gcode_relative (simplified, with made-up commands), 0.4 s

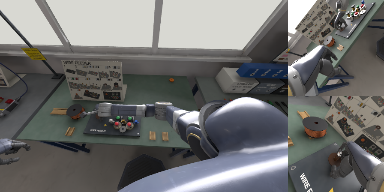R 520 114 12, -1 29 -96, 100 3 0, 30, tips 16 16 108, 16 77 109, 6 45 63, -10 43 56, -22 42 51. L 400 439 131, 1 -1 -100, -62 78 -2, 17, tips 15 -24 125, 16 -69 126, 7 -43 74, -10 -41 66, -22 -39 59. Base. Head -26 52. Camera 101 -31 635, 56 -27 -78, -44 -90 0

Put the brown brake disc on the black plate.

T1 G91 G1 X-0.5 Y-0.5 Z7.1 A0.0 B0.0 C0.0 S31.9
T1 M100 (thumb) -0.5 -6.7 5.0
T1 M100 (index) -0.7 6.3 5.0
T2 G91 G1 X0.0 Y0.0 Z0.0 A0.0 B0.0 C0.0 S16.3
